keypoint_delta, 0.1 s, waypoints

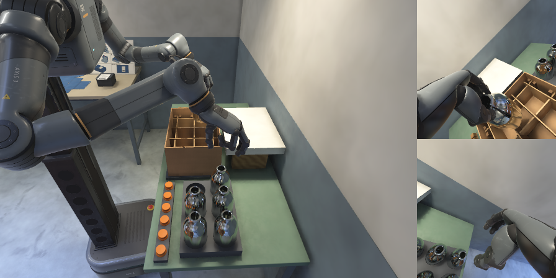R 49 386 467, 0 100 -1, 97 0 -24, 62, tips 17 8 123, 27 86 125, 6 86 124, -13 40 67. L -31 443 948, 0 100 0, -99 0 16, 31, tips 16 -22 124, 26 -69 125, 6 -70 125, -14 -43 56. Base. Camera 832, 1 61 79, 100 -1 0

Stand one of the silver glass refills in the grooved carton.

R500500500t500500500i500500500m500500500r500500500 L503500547514501494487501509t502478494i499510497m500512496r500501500 B500500501
